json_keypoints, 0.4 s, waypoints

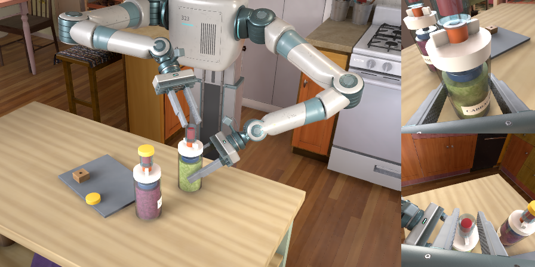R 624 184 249, 49 62 -61, 78 -62 0, 36. L 630 179 65, 57 -67 -47, -76 -65 0, 79. Base. Camera 1688 635 887, -80 -31 -51, -38 92 3
{"right": {"points": [564.7, 110.0, 323.0, 601.9, 201.7, 249.6, 645.6, 166.7, 249.4]}, "left": {"points": [561.4, 259.8, 120.7, 592.3, 146.9, 64.6, 667.8, 210.8, 64.7]}, "base": [0.0, 0.0, 0.000]}

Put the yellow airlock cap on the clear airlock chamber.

{"right": {"points": [554.4, 66.8, 337.0, 596.2, 156.4, 263.5, 638.1, 119.2, 263.3]}, "left": {"points": [561.2, 259.5, 118.9, 593.1, 148.0, 62.1, 666.2, 209.9, 62.4]}, "base": [-0.2, -0.1, 0.000]}
